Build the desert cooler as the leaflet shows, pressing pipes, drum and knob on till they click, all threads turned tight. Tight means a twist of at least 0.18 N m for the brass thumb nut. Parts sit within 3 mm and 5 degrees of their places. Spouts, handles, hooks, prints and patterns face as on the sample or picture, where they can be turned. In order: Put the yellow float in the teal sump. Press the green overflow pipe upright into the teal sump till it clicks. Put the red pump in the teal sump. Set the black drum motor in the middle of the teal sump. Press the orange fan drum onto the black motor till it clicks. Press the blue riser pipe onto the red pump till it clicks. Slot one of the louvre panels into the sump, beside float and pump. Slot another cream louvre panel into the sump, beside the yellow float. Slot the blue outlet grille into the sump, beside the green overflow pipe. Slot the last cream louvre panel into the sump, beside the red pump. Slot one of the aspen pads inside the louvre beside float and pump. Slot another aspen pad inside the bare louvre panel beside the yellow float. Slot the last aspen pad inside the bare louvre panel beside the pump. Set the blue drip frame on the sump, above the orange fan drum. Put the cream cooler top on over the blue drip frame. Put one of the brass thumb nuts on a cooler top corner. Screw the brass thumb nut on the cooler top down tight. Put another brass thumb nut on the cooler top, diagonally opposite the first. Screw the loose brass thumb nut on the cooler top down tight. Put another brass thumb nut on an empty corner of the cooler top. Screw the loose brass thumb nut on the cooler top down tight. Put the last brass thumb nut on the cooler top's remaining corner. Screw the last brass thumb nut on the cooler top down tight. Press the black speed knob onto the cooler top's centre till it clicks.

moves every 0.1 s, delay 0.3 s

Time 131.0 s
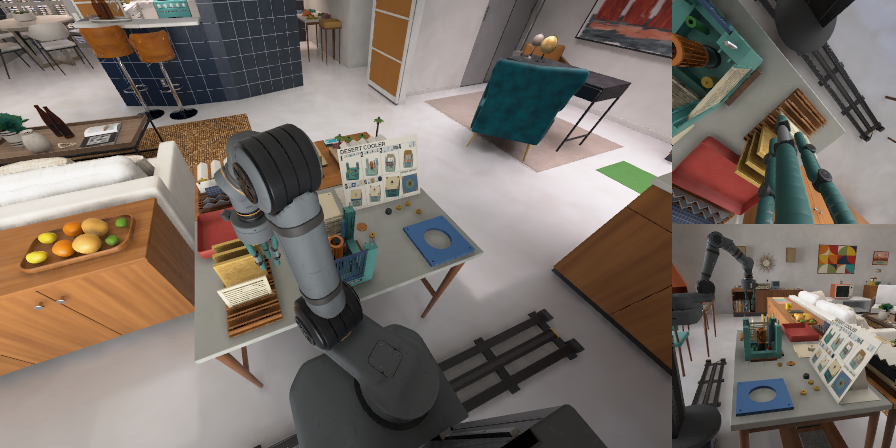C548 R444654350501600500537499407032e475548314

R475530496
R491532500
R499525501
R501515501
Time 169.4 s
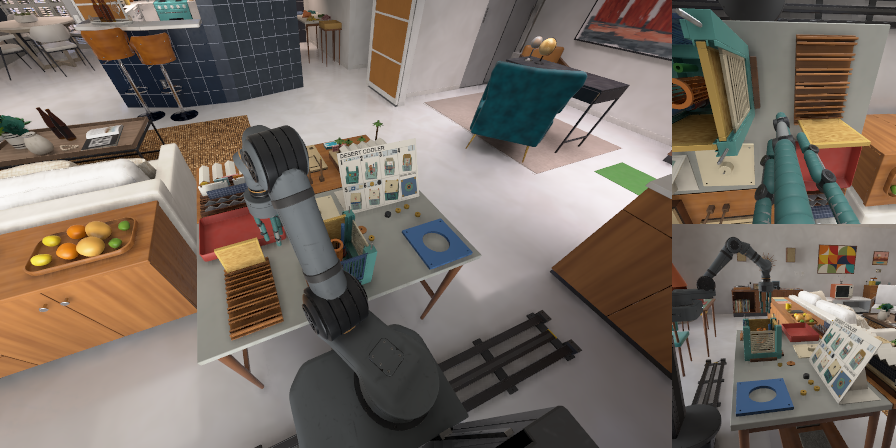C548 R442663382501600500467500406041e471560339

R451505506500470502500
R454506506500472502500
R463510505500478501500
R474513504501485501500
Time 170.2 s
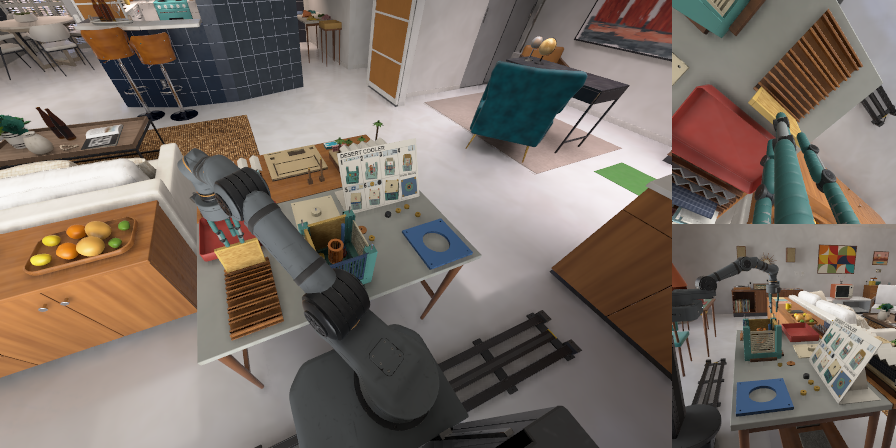C548 R408670385501600500537500407041e450585346

R500499501500500501500
hold
R500500500
hold
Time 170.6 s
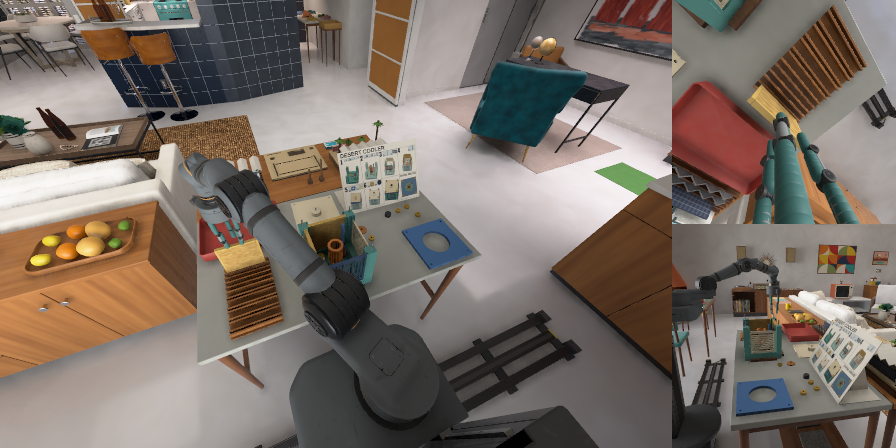C548 R408671385500600500537500407041e450585346

R500501500
R500506500
R500511500
R500516501500501500500
R500519501
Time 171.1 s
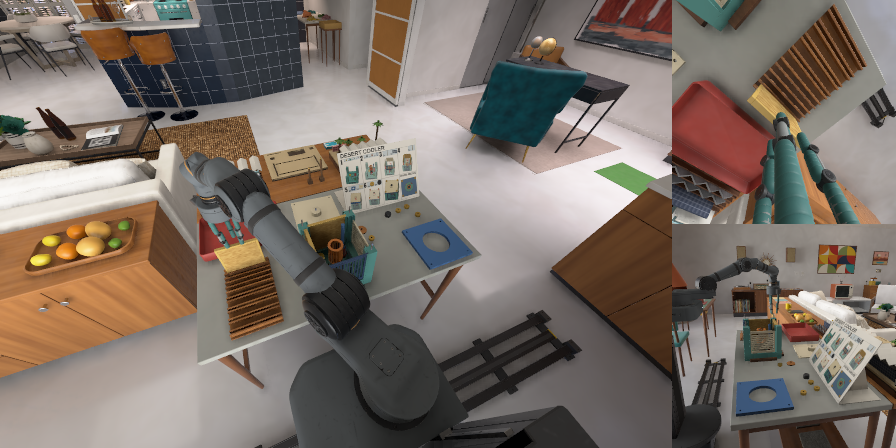C548 R408672386500600500537500407041e450585346

R500517500
R500511500
hold
hold
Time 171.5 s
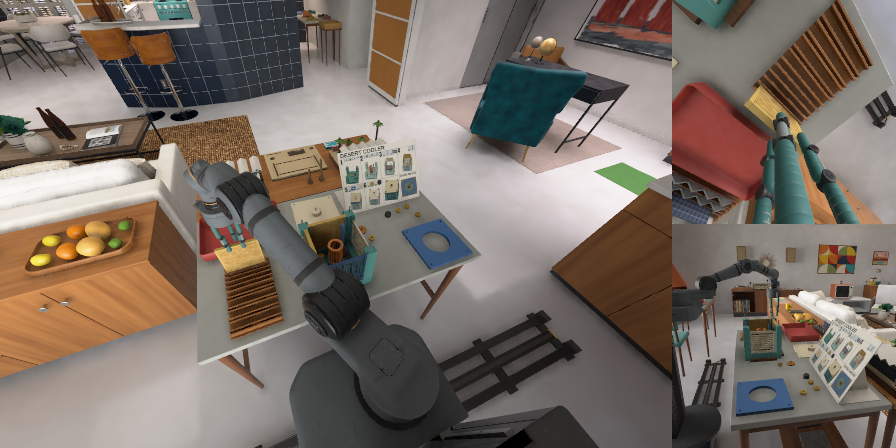C548 R408679386500600500536500407041e449589347

R500500500
hold
R500500500500500500476
hold
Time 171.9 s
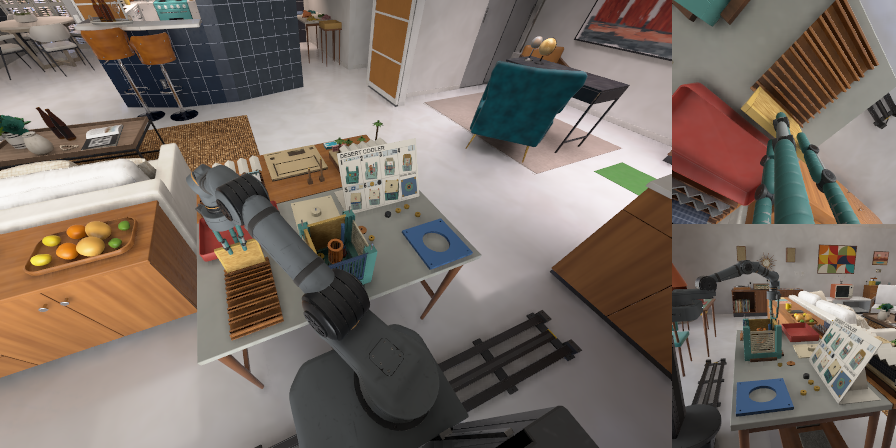C548 R408681386500600500536500407041e449589347

hold
hold
hold
hold
hold
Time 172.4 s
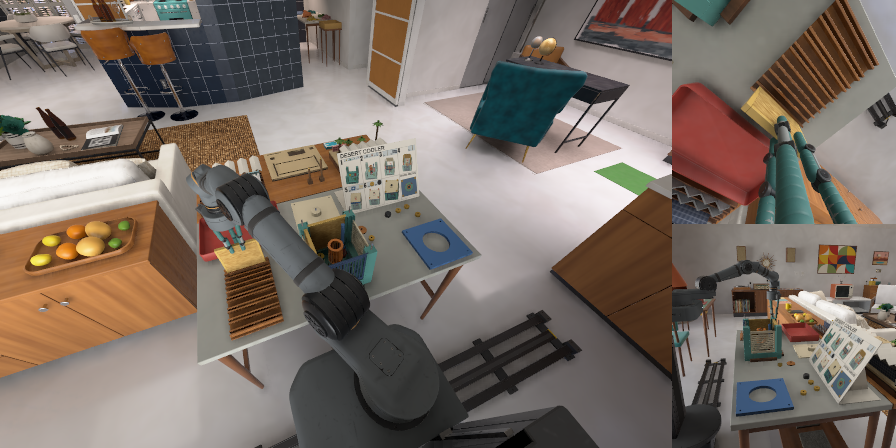C548 R408681386500600500536500407022e449589347

R500500500500500500495
R500499500
R500494500
R500485500500499500500
R502471501500496500500
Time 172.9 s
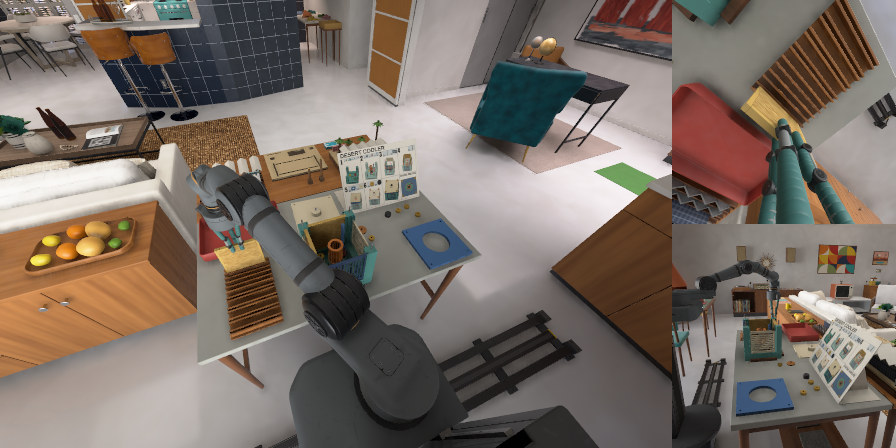C548 R408681386500600500536500407020e449589347

R505460501500493500500
R516457504500488500500
R528458508500484500500
R536461511499483499500
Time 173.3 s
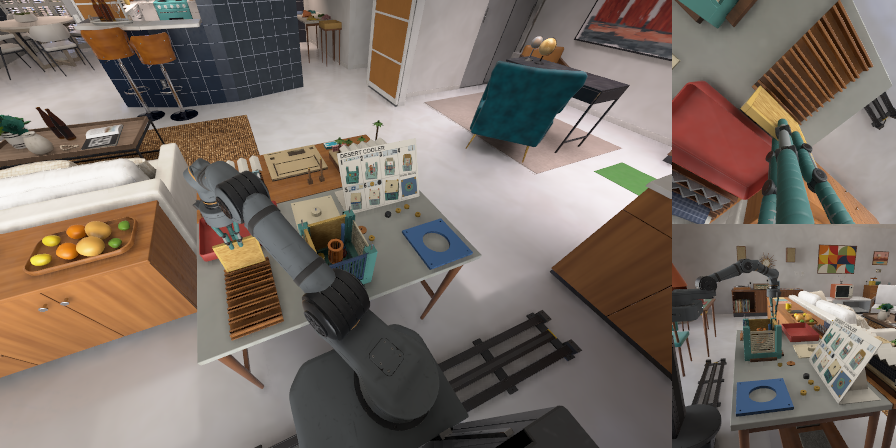C548 R409672386500600500540500408020e452583346

R539464512499483499500
R540466512499484500500
R542467512500484499500
R543467513500484499500
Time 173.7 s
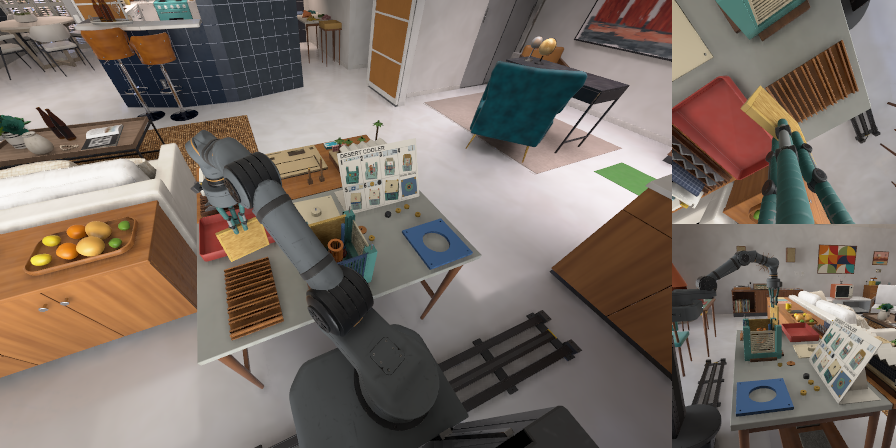C548 R421654390500600500560501420020e463572347

R542468513500484499500
R542468514499484499500
R542468513499483500500
R543469513500483500500
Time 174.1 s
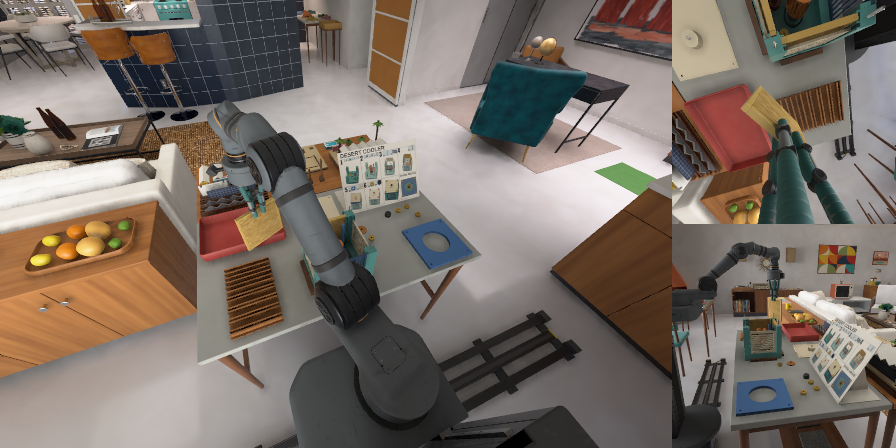C548 R439639395500600500578501437020e476563348

R544470512500484499500
R546473509500483499500
R549478505500483500500
R552484501500483500500
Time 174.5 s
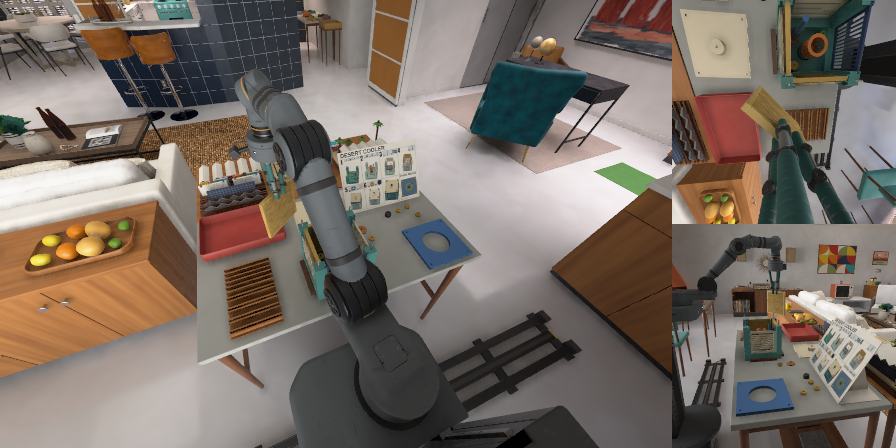C548 R458625401499600500591501458020e488560350

R553489497500483499500
R553494494499483499500
R553498491499484499500
R553501490500484499500
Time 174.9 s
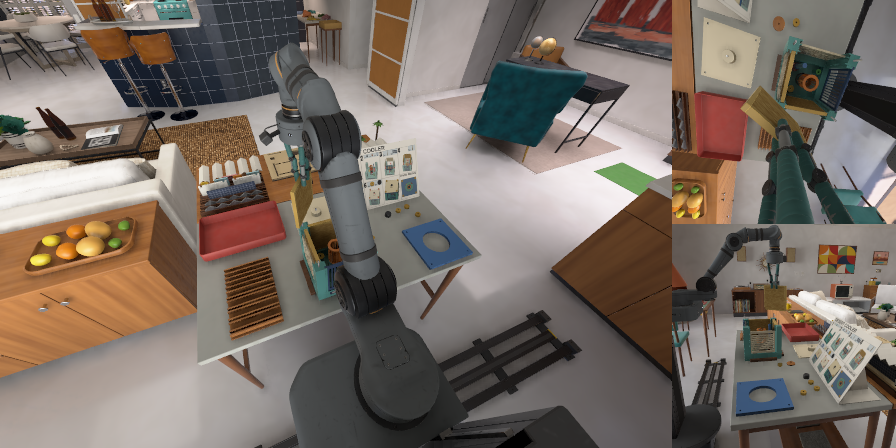C548 R479616403499600501599501483020e502554348

R553504490500483500500
R552508490500482500500
R547514491499482499500
R532521494499485499500
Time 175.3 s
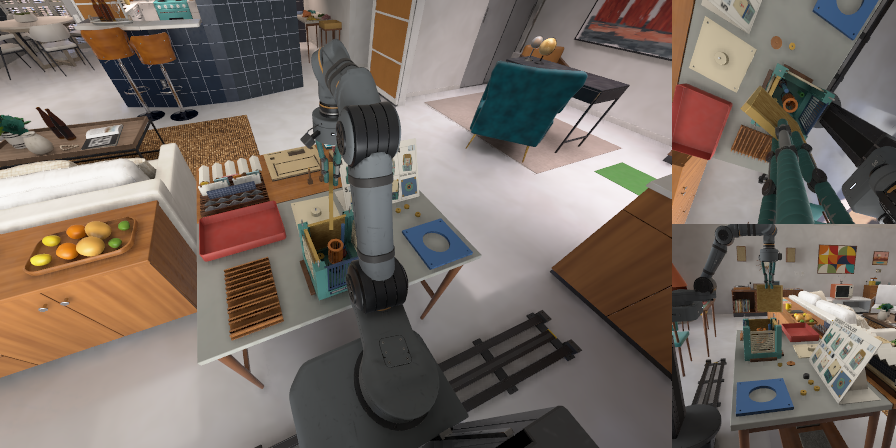C548 R503615399500600500600500508020e517548340

R517525497500488499500
R507520499500493499500
R501513499
R500506500
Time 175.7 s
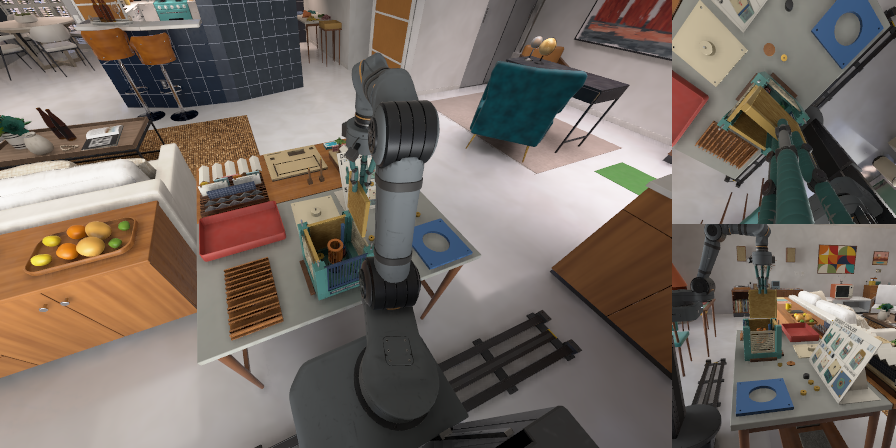C548 R520623395500600499595500533020e525547337

R500502500
hold
hold
hold
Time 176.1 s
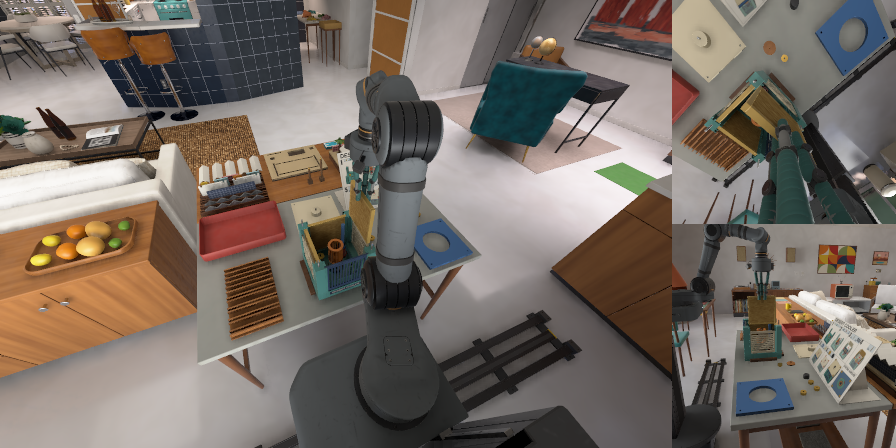C548 R521628395500600499593500537020e525547337

R500503500
R500507500499500500500
R500508500
R499507501
R499508500
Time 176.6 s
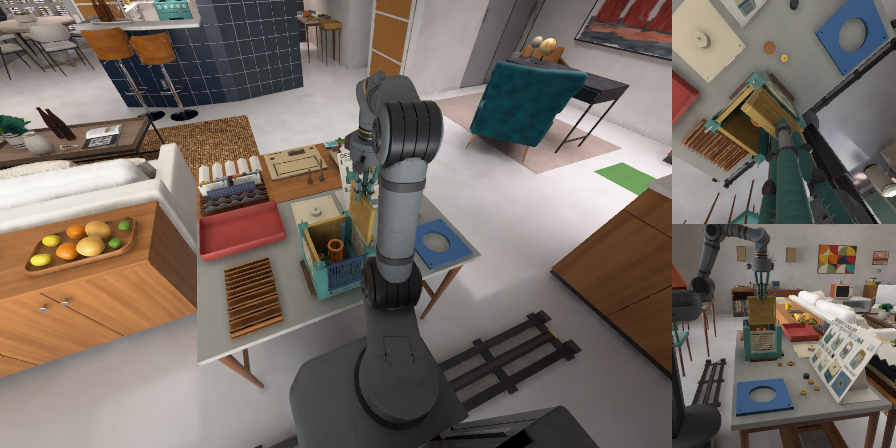C548 R521629395500600499593500536020e525547338

R500509500
R500506500
hold
hold
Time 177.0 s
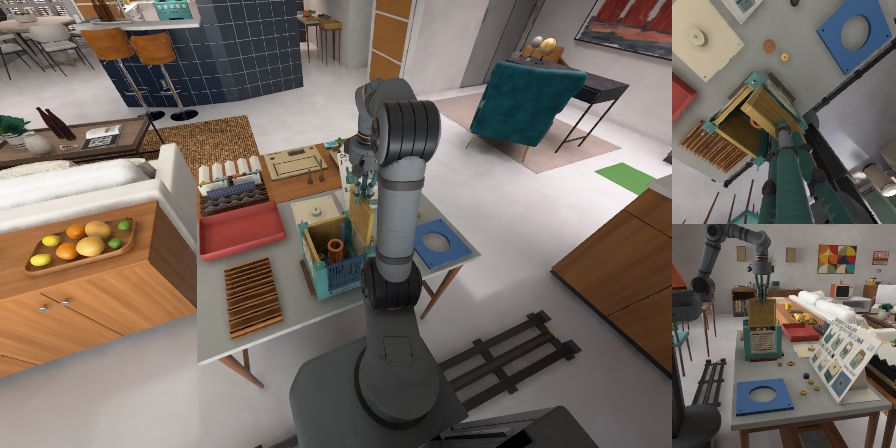C548 R521632395500600498593500536020e525547338

hold
R500505500
R501512500
R501523500
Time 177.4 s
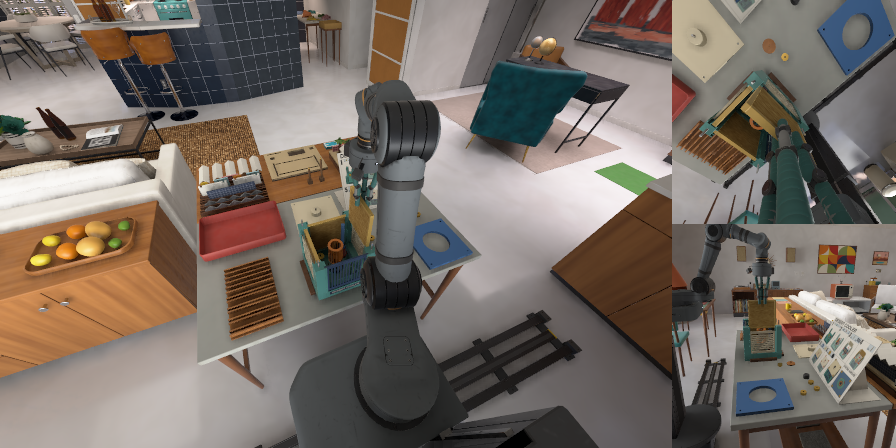C548 R521633395500600499593500536020e525547339

R500532500
R500537500
R501538500
R501538499
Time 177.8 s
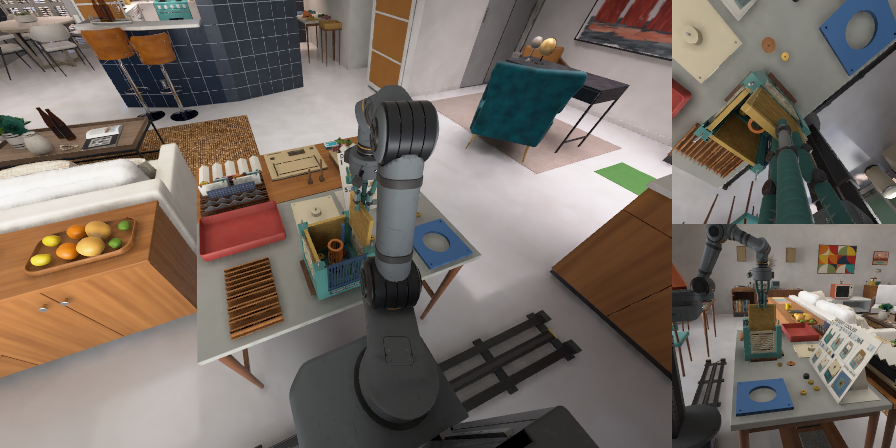C548 R521643395500600498593500537020e524548341

R501537500
R501533500
R501527500
R501520500
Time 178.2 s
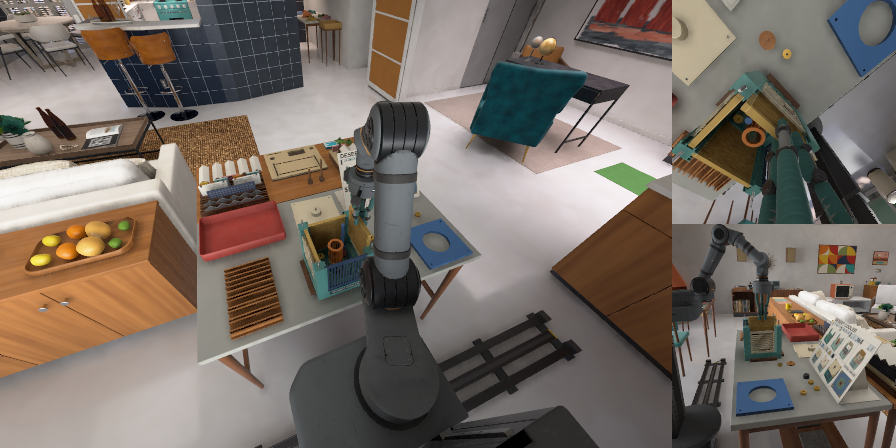C548 R521660395500600498593500537020e524552348

R501514500
R501510500500500499500
R501507501
R501504501
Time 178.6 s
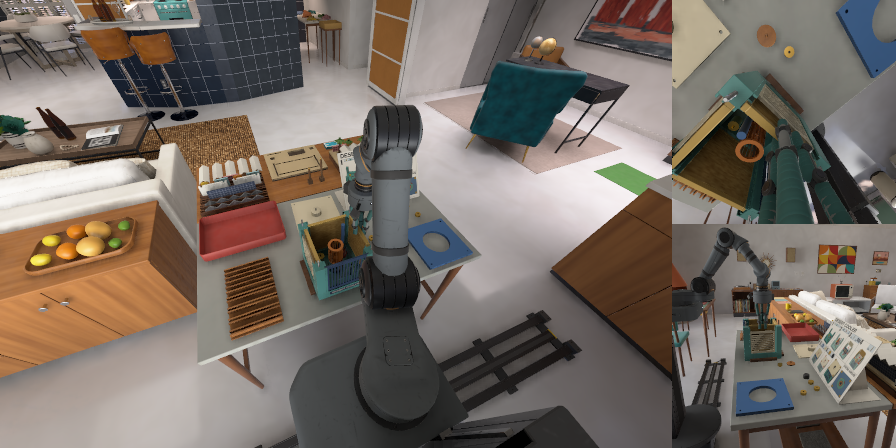C548 R521670395500600498593501537020e524555353

hold
hold
R501503501500500500521
R501502501
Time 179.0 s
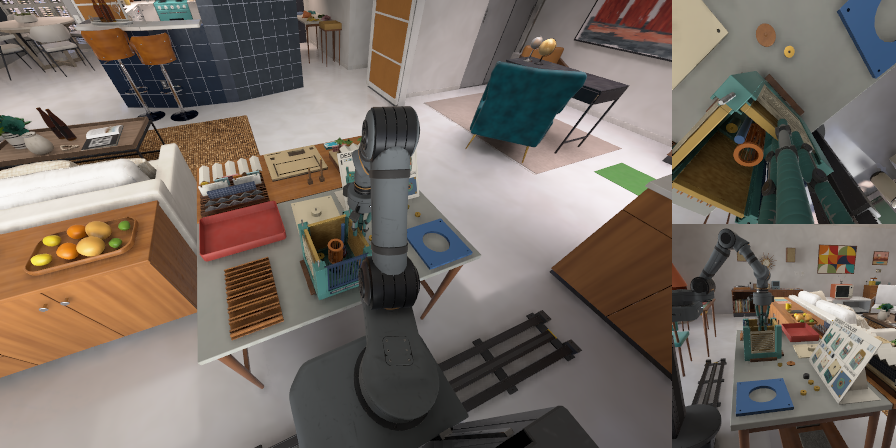C548 R521671395501600498593500537020e523556355

hold
R500498500
R500492499
R500486499
R500478500
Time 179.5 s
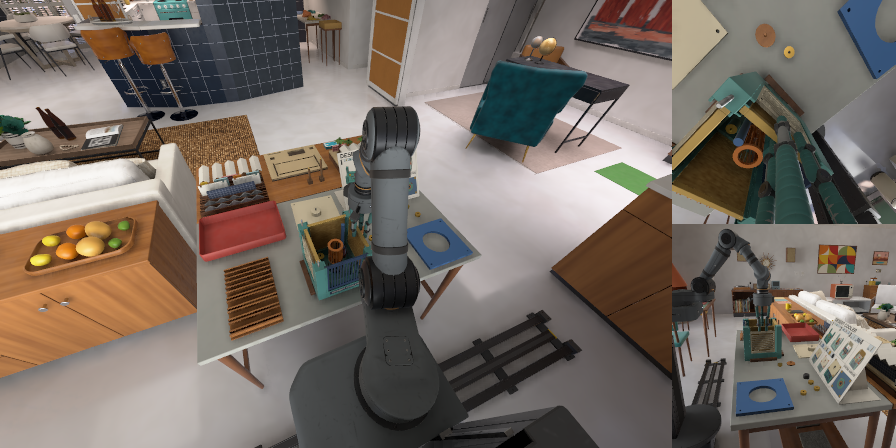C548 R521672395500600498593500537039e523556354

R500473500
R499477500
R500485500
R500494500
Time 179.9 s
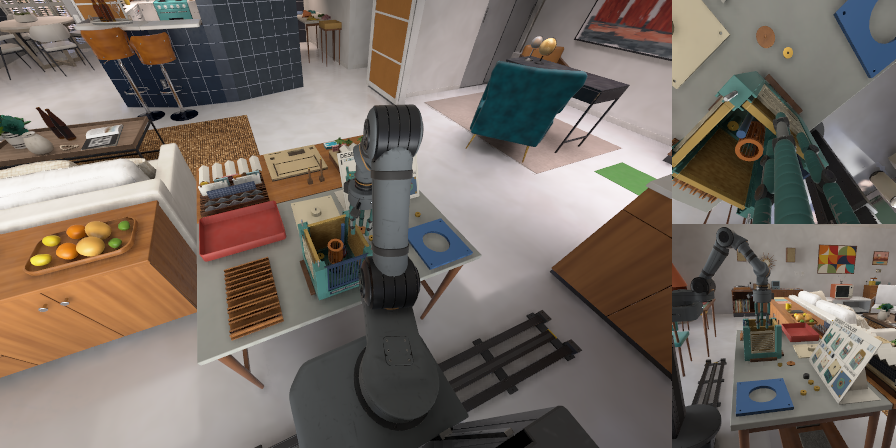C548 R521664395501600499593500537041e524552349

hold
hold
B500497500
B500486500
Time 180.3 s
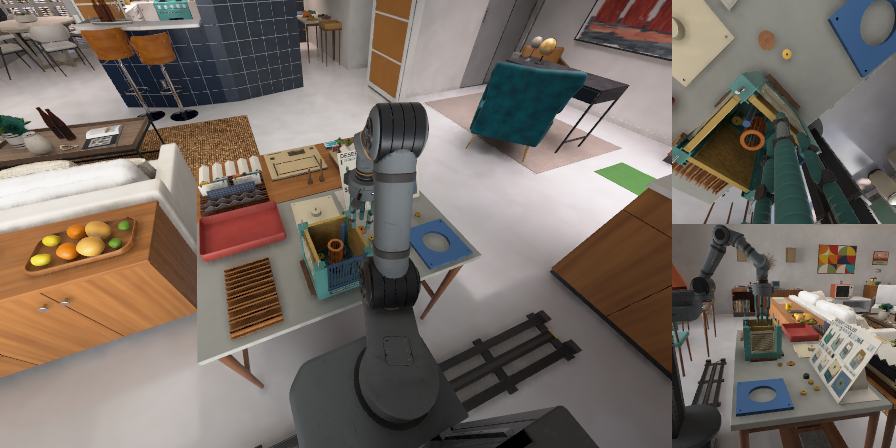C548 R521659395501600498593500537041e524551347

B500471500
B500457500
B499447500
B499442500
